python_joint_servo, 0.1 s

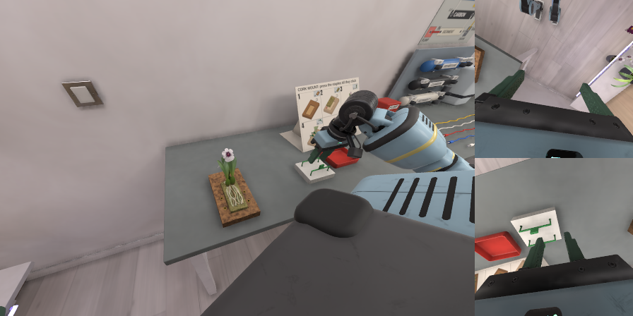R joints -17 65 62 124 -103 102 -148, 320 -548 112, 22 -7 -97, 36 93 2, 40. L joints 145 44 -81 127 -54 100 -92, 320 161 284, 0 0 -100, 0 100 0, 110. Torso joints 418. Base. Head -40 40. Camera 173 -55 474, 59 -49 -64, -64 -77 0
right.servo_j([-0.302, 1.133, 1.088, 2.164, -1.802, 1.776, -2.588])
right.gripper.move(0.040)
left.servo_j([2.535, 0.760, -1.410, 2.212, -0.951, 1.737, -1.605])
left.gripper.move(0.110)
torso.move(0.418)
base.move(0.000, 0.000, 0.000)
head.move(-0.697, 0.699)

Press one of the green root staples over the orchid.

right.servo_j([-0.356, 1.063, 1.139, 2.102, -1.856, 1.727, -2.728])
left.servo_j([2.533, 0.760, -1.412, 2.212, -0.953, 1.737, -1.606])
head.move(-0.695, 0.698)
